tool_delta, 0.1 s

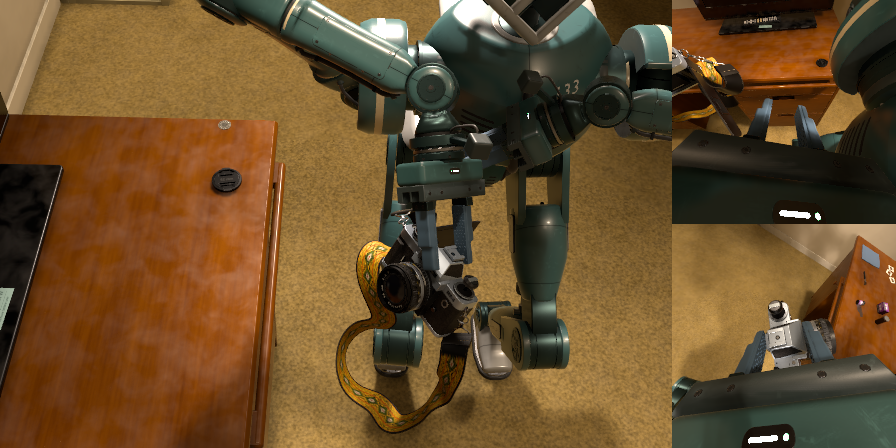R 150 859 633, 10 65 -75, -77 -43 -47, 50. L 199 905 845, -85 53 -1, 15 25 96, 33. Camera 1923, 1 78 62, 100 -1 0

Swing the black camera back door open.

R501500498499500499490 L500500500
